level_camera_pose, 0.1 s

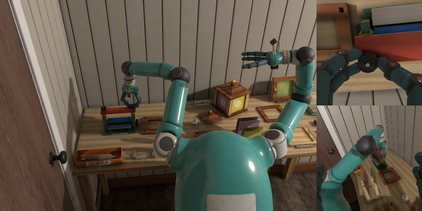R 359 584 1136, -96 19 21, 24 16 96, 126, tips 0 -75 146, 12 74 147, -12 74 147. L -172 938 1326, 0 100 1, -100 0 6, 20, tips 0 19 145, 12 -18 146, -12 -18 146. Base. Camera 1878, -2 58 81, 100 3 0
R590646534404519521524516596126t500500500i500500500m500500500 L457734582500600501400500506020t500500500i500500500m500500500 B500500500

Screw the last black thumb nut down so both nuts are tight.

L457735582500600501401500514005t500483493i500515495m500513495
